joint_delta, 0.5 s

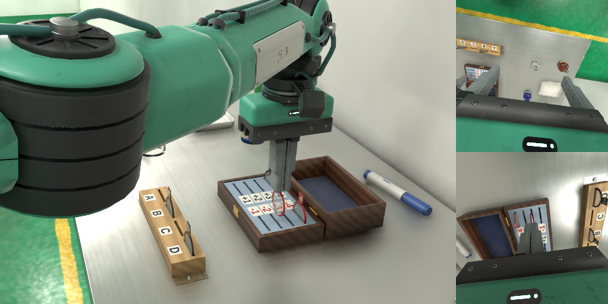R joints 83 -1 -84 43 81 -89 -46, 752 22 89, 0 0 -100, -100 0 0, 0. L joints 91 53 -65 103 -83 115 -128, 551 309 325, 0 0 -100, 0 100 0, 110. Torso joints 649. Camera 458 -534 433, 33 84 -44, 93 -35 2

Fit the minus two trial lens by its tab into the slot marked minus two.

R494503499507494508509501
